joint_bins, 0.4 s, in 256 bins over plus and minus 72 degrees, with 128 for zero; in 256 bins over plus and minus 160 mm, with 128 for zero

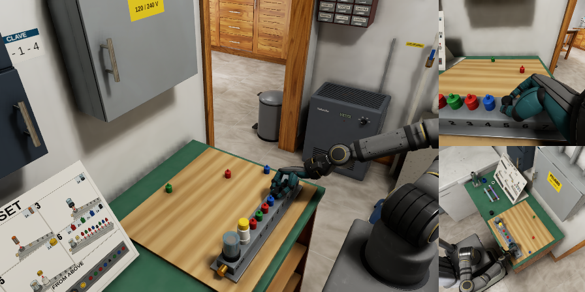R joints 115 63 75 138 -34 10 8, 400 -76 887, 19 68 -71, 95 -31 -3, 7, tips 14 26 104, 13 51 105, 6 38 52. Torso joints 531. Base. Camera 113 639 1579, 47 -68 -57, -83 -55 -2

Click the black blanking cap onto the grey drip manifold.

129 128 129 128 129 129 128 0 128 128 128 128 128 128 128 128 128 128 128 128 128
